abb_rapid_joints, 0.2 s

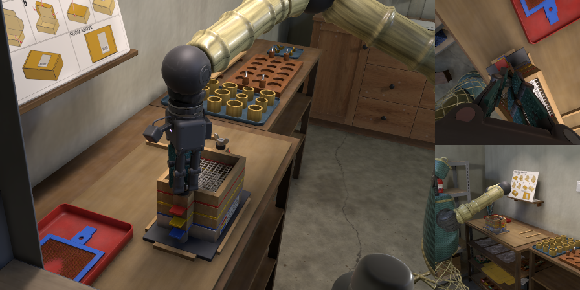R joints 113 2 74 87 -65 -78 35, 673 250 173, 0 0 -100, 70 -72 0, 13. Torso joints 548. Base. Camera 357 951 675, 30 -83 -48, -93 -37 6
MoveAbsJ [113.4,2.1,74.2,87.3,-65.2,-77.7,34.8], vmax, fine, tool0;
g_MoveTo 12.5;
Set_torso [547.8];
Set_base [0.0,0.0,0.0];

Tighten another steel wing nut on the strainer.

MoveAbsJ [115.8,1.3,71.3,87.3,-62.6,-75.4,60.2], vmax, fine, tool0;
g_MoveTo 0.0;
